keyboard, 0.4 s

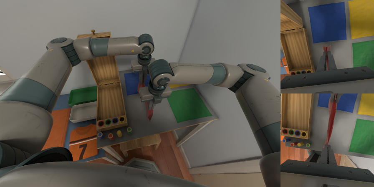R 56 495 290, -4 100 8, 97 2 23, 2. L 13 494 477, -4 100 9, 97 2 22, 8. Base. Head 10 52. Camera 676, 0 79 61, 100 0 0

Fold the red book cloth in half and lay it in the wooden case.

R> a39 r6 w14 j3 x1 L> a40 r5 w14 j3 x1
